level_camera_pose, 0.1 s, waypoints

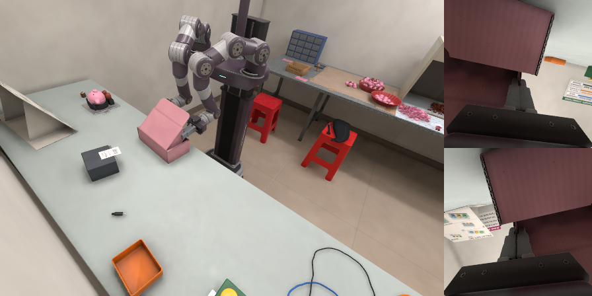R -286 623 919, -63 15 -76, 76 -4 -65, 7. L -118 623 781, -62 16 -77, 78 5 -62, 4. Base. Camera 739, 8 66 75, 99 -12 0
R429656480437515424576496435007 L471656445438516423578505438004 B500500500

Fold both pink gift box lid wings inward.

R430660480438506422578496438005 L470660447435506424576505435005 B500499500
